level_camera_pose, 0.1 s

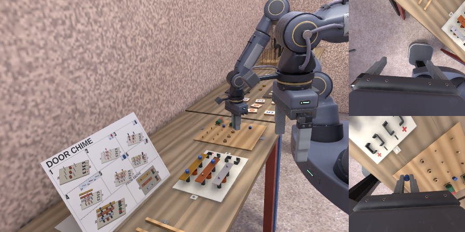R 235 550 1158, 0 100 0, -41 0 91, 14. L 219 292 523, 0 100 0, 1 0 100, 110. Base. Camera 651, -3 38 93, 100 9 0
R559637539500600500459500591014 L555573381500600500501500600110 B500500500

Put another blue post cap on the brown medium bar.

R551637528500600500459500591000
